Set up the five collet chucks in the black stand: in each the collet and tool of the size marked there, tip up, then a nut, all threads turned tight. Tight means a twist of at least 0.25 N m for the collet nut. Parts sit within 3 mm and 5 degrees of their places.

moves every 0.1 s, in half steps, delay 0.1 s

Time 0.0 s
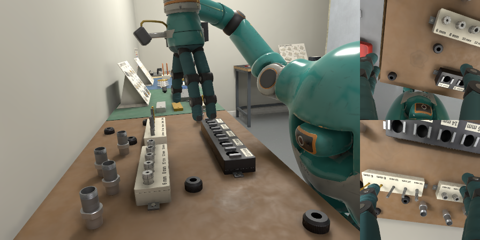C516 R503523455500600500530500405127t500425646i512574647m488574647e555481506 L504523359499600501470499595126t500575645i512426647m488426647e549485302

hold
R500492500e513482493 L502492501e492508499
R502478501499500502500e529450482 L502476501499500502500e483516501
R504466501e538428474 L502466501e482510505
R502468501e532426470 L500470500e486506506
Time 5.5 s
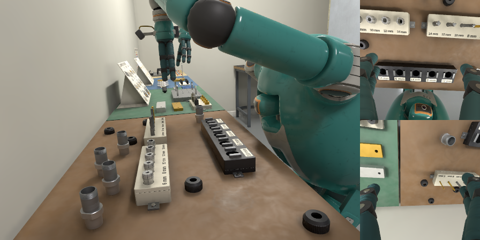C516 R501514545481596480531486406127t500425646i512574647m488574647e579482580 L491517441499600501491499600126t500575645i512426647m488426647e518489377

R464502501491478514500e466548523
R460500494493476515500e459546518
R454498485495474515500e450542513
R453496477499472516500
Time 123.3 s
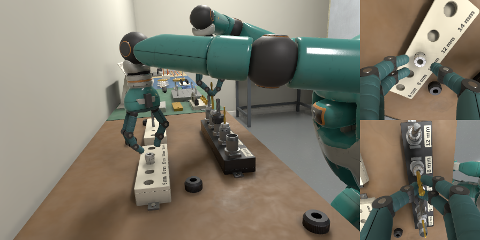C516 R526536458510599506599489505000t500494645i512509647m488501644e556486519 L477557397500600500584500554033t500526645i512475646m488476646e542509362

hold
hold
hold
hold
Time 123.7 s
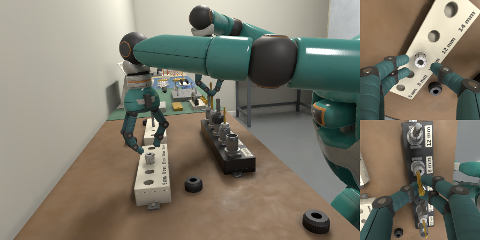C516 R526536458510599506599489505000t500494645i512509647m488501644e556486519 L477557397500600500584500554033t500526645i512475646m488476646e542509363

R502500501 L502504501
R504500501 L502510501
R504500499 L503510499
R504502499 L504510499i500501500m500501500
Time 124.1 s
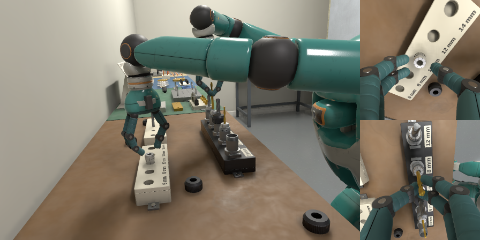C516 R527536458510599506599489505000t500494645i512509647m488501644e557486519 L477558397500600500584500554033t500526645i512475646m488476646e542510361

L504510501t500499500i500502500
R502504501 L500512500t500501500i500501500
L500512500t500498500i500502500m500502500
R500504500 L502512501t500500501m500501500
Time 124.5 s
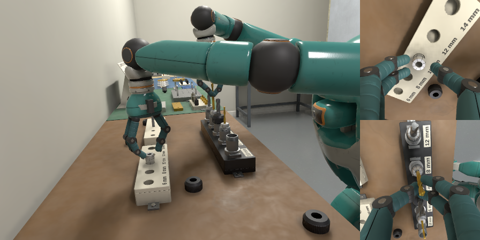C516 R527537458510599506599489505000t500494645i512509647m488501644e557486519 L478560397500600500584500554032t500526645i512476646m488477646e542511360

R500506500 L501510498t500497500i500503500m500502500
R500508500 L500510500t500499500i500501500
R502508501 L500508500t500495500i500504500m500504500
R501506503 Li500504500m500504500
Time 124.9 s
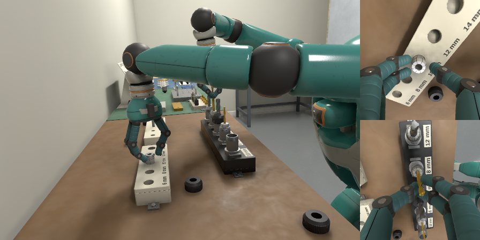C516 R527538458510599506599489505000t500494645i512509647m488501644e557487520 L478563397500600500584500554028t500524645i512478646m488479646e541512359

R503506503 L500502500t500496500i500504500m500504500
R503508503 Lt500495500i500504500m500504500
R501510503 L500502500i500505500m500504500
R501510503 L500502500t500499500i500501500m500501500
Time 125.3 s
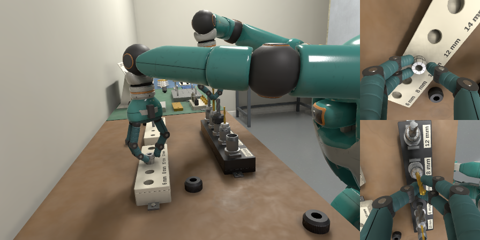C516 R528540459510599506599489505000t500494645i512509647m488501644e557488521 L478563397500600500584500554018t500518646i512483647m488483647e541513359

R501510503 Lt500494497i500505498m500504498
R500512500 Lt500488495i500509497m500508497
R500512500 Lt500486494i500511496m500511496
R500510500
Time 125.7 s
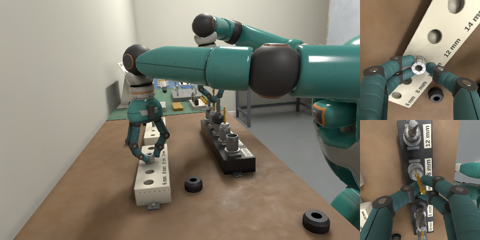C516 R528543459510599506599489505000t500494645i512509647m488501644e557488521 L478563397500600500584500554016t500517645i512484646m488484646e541513359

R499510502 Lt500487495i500512496
R499512502
R500512500 Lt500490497i500509497m500507498
R502510501i500484492 Lt500491497i500508497m500506498
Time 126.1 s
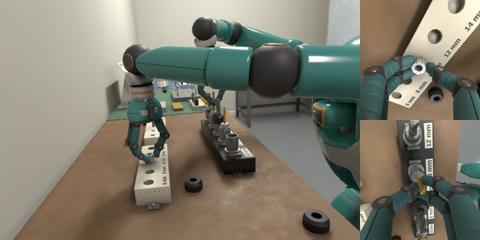C516 R527545459510599506599489505000t500494645i512509647m488501644e557489521 L478563397500600500584500554015t500517645i512484646m488485646e541513359

R502506501
hold
R500502500
hold
Rt500509496i500486493m500495498
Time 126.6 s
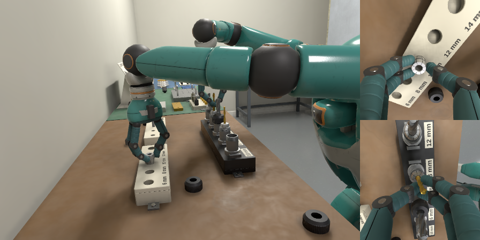C516 R528546459510599506599489505000t500494645i512509647m488501644e556490521 L478563397500600500584500554015t500517645i512484646m488485646e541513359

Rt500504498i500494497m500498499 L500484500
R500498500t500499500i500501500m500501500 L502464501
Rt500498500i500502500m500502500 L520450504
Rt500497500i500503500m500503500 L542448505t500490496m500507498
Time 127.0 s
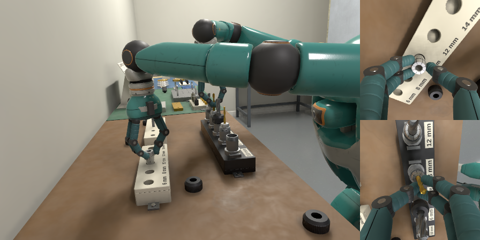C516 R528546459510599506599489505000t500492645i512511647m488502645e556490521 L478558397500600500584500554016t500517645i512484646m488485646e542510357

Rt500496500i500503500m500504500 L568458505t500488495i500509496m500508497
R500496500i500502500m500504501 L590468508t500487495i500511496m500509497
R500484500t500491500i500508500m500512501 L600478509t500486495m500510497
R500468500499500502500t500492500i500505499m500512501 L602482509e512484441
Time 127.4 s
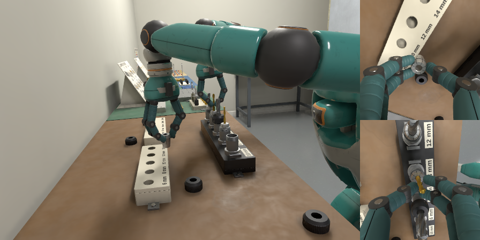C516 R528545459510599506599489505005t500488646i512514647m488506645e557489521 L495550399499600500584500554015t500517645i512484646m488485646e543507342

R492446504499500504500 L602482509e516470450
R481428507497500503500i500501500m500505501 L602482509
R456450513499500504500 L602484509
R426488523499500504500 L598486510
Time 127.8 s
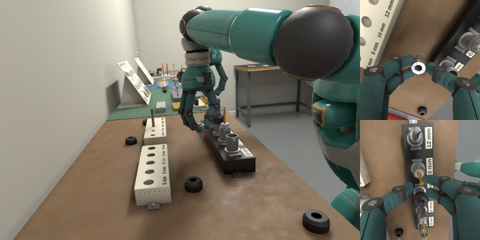C516 R526534460508600504600491505020t500481645i512518646m488517646e558486521 L514546401499600500584501554015t500516645i512484646m488485646e546502334

R411514528499500504500e482506484 L575500509
R409520530499500504500 L548512507
R409520528499500504500 L527512502
R409524528499500504500
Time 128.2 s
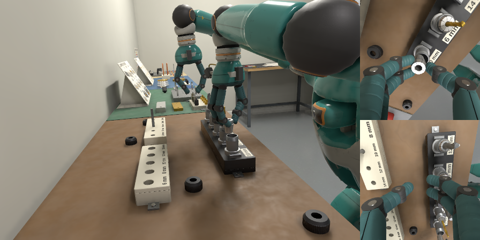C516 R508534465506600503600494505021t500481645i512518647m488518646e554488517 L531546403500600500584500554015t500516645i512484646m488485646e547501331

R407524527498500506500
R407524527500500506500 L499500502
R411524528500500506500
R416526526498498506500
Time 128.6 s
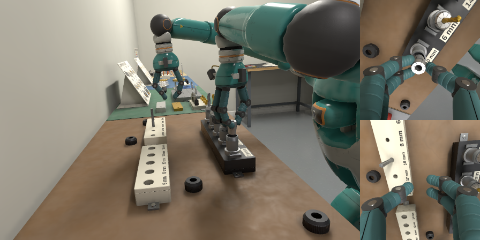C516 R488539471504600501600496505021t500481645i512518647m488518646e547492510 L532547403500600500584500554015t500516645i512484646m488485646e547502330

R435528521498498506500
R456528513
R477518505501500504500
hold
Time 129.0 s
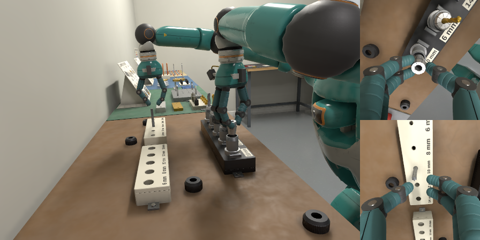C516 R473546476501600500600499505021t500481645i512518647m488518646e541498502 L532547403500600500584500554015t500516645i512484646m488485646e547502330

hold
R498514499 L501508498
R497528497 L499518497
R499540496 L499522497
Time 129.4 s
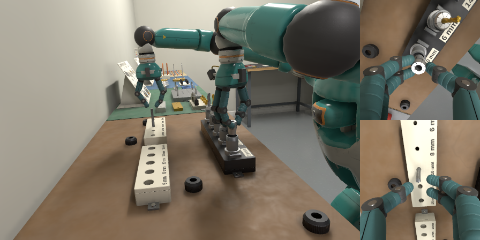C516 R472548476500600500600500505021t500481645i512518647m488518646e541499502 L532548402500600500584500554015t500516645i512484646m488485646e547503330

R501544498t500501500i500499500 L500520500
R500540500t500504499i500497499m500497499 L500516500
R500530500t500501500i500499500m500499500 L500512500
R500522500t500504499i500497499m500497499
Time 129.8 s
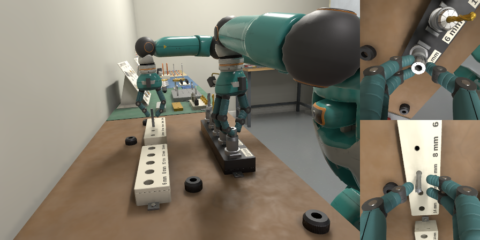C516 R472556475500600500600500505019t500482645i512518647m488517646e540502504 L532552402500600500584499554015t500516645i512484646m488485646e546504330

R500514500t500503500i500497500m500497500 L500502500
R500508500t500504500i500496500m500496500
R500504500t500503501i500496501m500497501
R500502500t500504500i500496500m500496500
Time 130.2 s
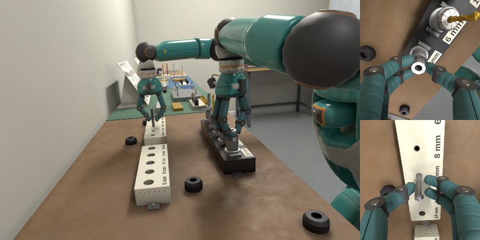C516 R472560475500600500600500505011t500486645i512514646m488514646e540503504 L532553402500600500584500554015t500516645i512484646m488485646e546505330

R500502500t500504500i500495500m500496500
R500502500t500505500i500495500m500495500
Rt500499500i500499500m500496500
Rt500499500i500500499m500495500
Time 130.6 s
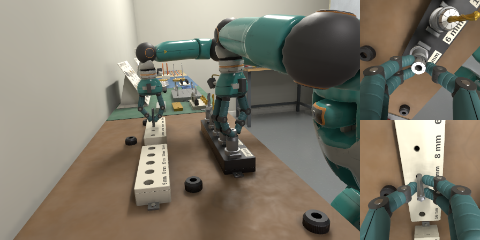C516 R472560475500600500600500505004t500490646i512511647m488509647e540503504 L532553402500600500584500554015t500516645i512484646m488485646e546505330

Rt500504499i500496499m500499500
Rt500510496i500492497m500496497
Rt500515494i500488496m500493496
Rt500515493i500486495m500492496 Lt500490496i500509497m500508497
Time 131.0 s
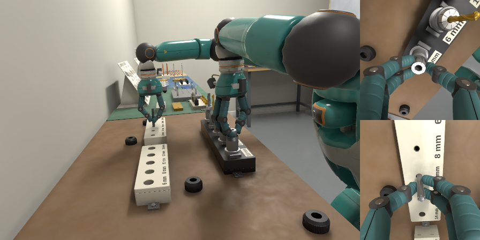C516 R472560475500600500600500505000t500491645i512510647m488504645e540504504 L532553402500600500584500554015t500516645i512484646m488485646e546505330

R500494500i500486494 Lt500497499i500503499m500503499
R500484500 L500500500t500501500i500499500m500499500
R500468500 L500498500t500502500i500498500m500498500
R501458498i500485494 L500494500t500502499i500496500m500496500
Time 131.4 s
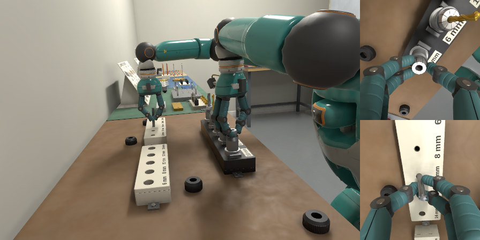C516 R472558475500600500600500505000t500492645i512511647m488501643e540502504 L532553402500600500584500554018t500519646i512483646m488484646e546505330

R501454498 L500492500t500503500i500496500m500495500
R500456500 L500494500t500506500i500494500m500493500
R500464500 L500492500
R500476500e499486491 L500488500
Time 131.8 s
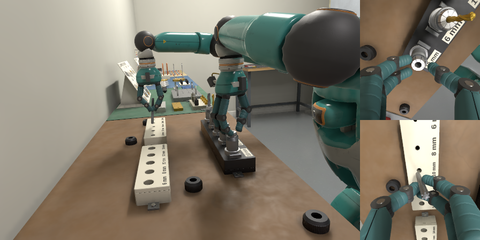C516 R472549475500600500600500505000t500493645i512511648m488501643e541499503 L532551402501600500584499554026t500522645i512478646m488479646e546504330

R500488500e502486494
Re501494498 L500498500t500501500
Ri500484492
hold
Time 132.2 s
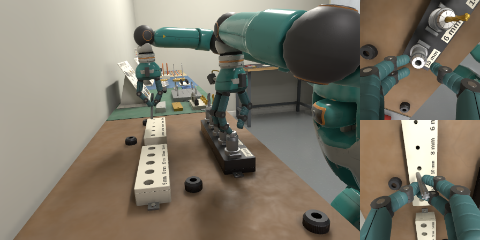C516 R472546475500600500600500505000t500493645i512511648m488501643e541497501 L532550402500600500584500554032t500525645i512476646m488476646e547503330

R501500498 L501500496499498502500t500505500i500496500m500495500
R511498485 L508496482499492502500t500509500i500491500m500491500
R525494468501500498500 L514496462500482500500
R542490448503500497500 L521504440500472500500
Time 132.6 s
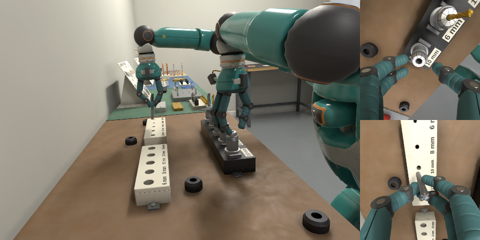C516 R474546473500600500600500505000t500493645i512511647m488501643e541496502 L533549400500600500582500557044t500532645i512470646m488470647e548503326

R553488431503500497500 L527512427500466500500
R560486425 L531518424500466500500e541496425
R562486423501500496500 L531520422498464499500
R561486421 L529520421499464497500
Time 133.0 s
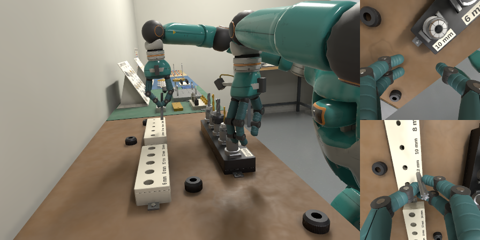C516 R484544460502600502600498505000t500493645i512511647m488501643e543493503 L538552386499600500567500574050t500534645i512467646m488467647e554503313

R561490421501500496500 L529522421501464498500
R560486423501500496500 L529520423500464500500
R560484423501500496500 L531520424500464500500
R560486423501500496500 L531520424500464500500
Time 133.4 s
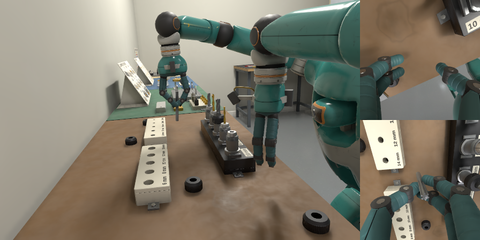C516 R498541443504600504600496505000t500493645i512511647m488501643e542490498 L545556369500600500544500590050t500534645i512467646m488467647e567504297

R562486423501500496500e497476457 L529520423498464499500
R560486425501500496500e498478453 L529522423498464499500e581492448
R560486423501500496500 L530526426500466500500e590488455
R560486423501500496500 L523526442500474500500
